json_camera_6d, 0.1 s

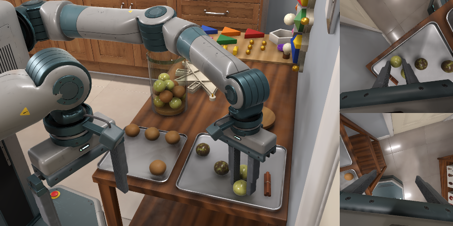R -137 168 600, 5 83 56, -67 44 -60, 128. L 175 169 810, 9 84 54, -66 -35 66, 36. Base. Camera 636, -5 -82 -56
{"right": {"position": [-0.137, 0.168, 0.600], "rotation": [0.742, 0.348, -0.573, -0.669, 0.445, -0.595], "gripper": 0.128}, "left": {"position": [0.175, 0.169, 0.810], "rotation": [-0.742, 0.416, -0.526, -0.664, -0.353, 0.659], "gripper": 0.036}, "base": [0.000, 0.000, 0.000]}

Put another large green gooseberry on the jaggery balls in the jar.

{"right": {"position": [-0.137, 0.168, 0.600], "rotation": [0.742, 0.348, -0.574, -0.669, 0.444, -0.596], "gripper": 0.128}, "left": {"position": [0.172, 0.148, 0.797], "rotation": [-0.740, 0.415, -0.530, -0.667, -0.349, 0.658], "gripper": 0.035}, "base": [0.000, 0.000, 0.000]}
